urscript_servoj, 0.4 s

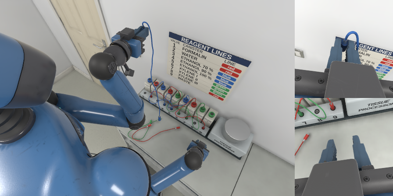R joints 26 -12 128 17 -77 -24, 467 -330 205, 67 0 -74, 0 -100 0, 34. L joints -50 58 137 -63 -103 -13, 478 38 761, 98 17 -10, 18 -98 0, 12. Torso joints 786. Base. Camera 106 -301 1065, 41 39 -82, 62 -78 -6
servoj([0.4459, -0.2096, 2.2261, 0.2982, -1.3422, -0.4103]) # right
rq_move(162) # right
servoj([-0.8793, 1.0078, 2.3922, -1.0936, -1.7971, -0.2319]) # left
rq_move(222) # left
set_torso([0.786])
set_base([0.000, 0.000, 0.0000])

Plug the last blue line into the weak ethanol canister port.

servoj([-0.8790, 1.0065, 2.3916, -1.0931, -1.7961, -0.2300]) # left
rq_move(255) # left
